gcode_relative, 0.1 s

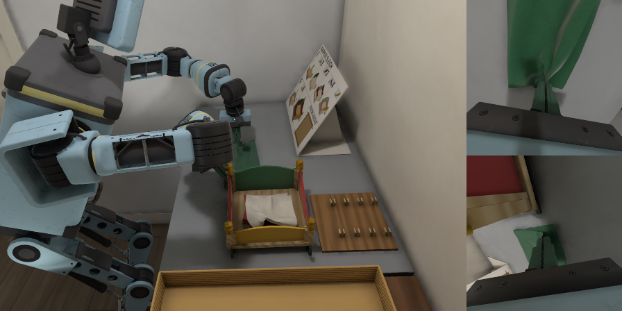R 468 -58 793, 48 -12 -87, -85 19 -49, 2. L 542 162 786, 0 0 -100, -98 22 0, 2. Base. Camera 351 -964 1527, 12 81 -58, 98 -20 -7

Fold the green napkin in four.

T1 G91 G1 X0.0 Y0.0 Z0.0 A0.0 B0.0 C0.0 S0.0
T2 G91 G1 X0.0 Y0.0 Z-0.6 A0.0 B0.0 C0.0 S0.8
